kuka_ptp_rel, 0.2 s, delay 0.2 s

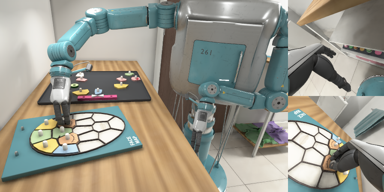R joints 81 71 -90 81 101 -37 -23, 548 -441 840, 0 0 -100, 91 42 0, 6, tips 16 35 125, 24 56 126, 7 56 126. L joints 13 9 -72 109 -22 -92 70, 269 -21 681, -13 0 -99, -99 0 13, 96, tips 15 12 123, 21 -106 124, 4 -106 125. Torso joints 264. Base. Camera 975 -53 1181, -87 -26 -42, -31 95 6

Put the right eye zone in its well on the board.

R: PTP_REL {A1 1.22, A2 0.75, A3 0.54, A4 1.09, A5 -0.73, A6 -1.63, A7 1.09}
R: GRIP(17.1)
R: SET_thumb({thumb_x -0.1, thumb_y -4.8, thumb_z -0.1})
R: SET_index({index_x -1.1, index_y 6.7, index_z 0.0})
R: SET_middle({middle_x 0.0, middle_y 4.5, middle_z 0.6})
